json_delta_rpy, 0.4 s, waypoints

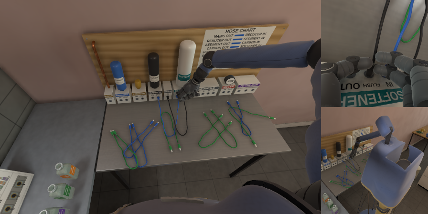R 803 -289 94, 10 30 -95, -18 94 28, 2, tips 0 -15 159, 15 11 159, -15 8 163. Base. Head -9 51. Camera 128 -20 883, 62 -9 -78, -16 -99 0

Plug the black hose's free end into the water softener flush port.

{"arm": {"position": {"x": -0.6, "y": 1.4, "z": 1.0}, "rotation": {"roll": 0.1, "pitch": -0.5, "yaw": 0.2}, "grip": 0.00, "thumb": {"thumb_x": 0.0, "thumb_y": 6.0, "thumb_z": -3.0}, "index": {"index_x": 0.0, "index_y": -0.1, "index_z": 0.0}, "middle": {"middle_x": 0.0, "middle_y": -10.1, "middle_z": -5.0}}, "base": {"forward": 0.4, "left": 0.0, "turn_left": 0.1}, "head": {"pan": 0.1, "tilt": 0.0}}
